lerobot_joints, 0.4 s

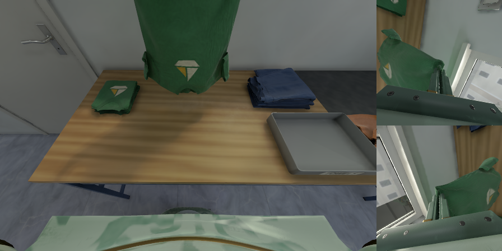R joints 126 24 -78 80 -146 107 111, 639 -122 470, 78 0 -62, -62 0 -78, 4. L joints 135 25 -92 80 106 -94 -6, 642 128 469, 78 -1 -63, 63 0 78, 4. Torso joints 287. Base. Head 0 55. Camera 160 0 471, 57 0 -82, 0 -100 0
{"right_j1.pos": 126.5, "right_j2.pos": 23.7, "right_j3.pos": -77.8, "right_j4.pos": 80.2, "right_j5.pos": -145.9, "right_j6.pos": 106.5, "right_j7.pos": 110.9, "right_grip.pos": 3, "left_j1.pos": 135.1, "left_j2.pos": 25.3, "left_j3.pos": -91.9, "left_j4.pos": 79.9, "left_j5.pos": 106.1, "left_j6.pos": -94.1, "left_j7.pos": -5.8, "left_grip.pos": 4, "t1.pos": 287.1, "forward.pos": 0.0, "left.pos": 0.0, "turn_left.pos": 0.0, "pan.pos": 0.0, "tilt.pos": 55.0}

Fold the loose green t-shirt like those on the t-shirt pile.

{"right_j1.pos": 124.3, "right_j2.pos": 21.9, "right_j3.pos": -79.5, "right_j4.pos": 70.9, "right_j5.pos": -144.6, "right_j6.pos": 94.8, "right_j7.pos": 110.7, "right_grip.pos": 2, "left_j1.pos": 131.3, "left_j2.pos": 18.7, "left_j3.pos": -92.4, "left_j4.pos": 68.0, "left_j5.pos": 98.0, "left_j6.pos": -85.8, "left_j7.pos": -12.7, "left_grip.pos": 2, "t1.pos": 286.5, "forward.pos": 0.1, "left.pos": 0.1, "turn_left.pos": 0.0, "pan.pos": 0.0, "tilt.pos": 55.0}
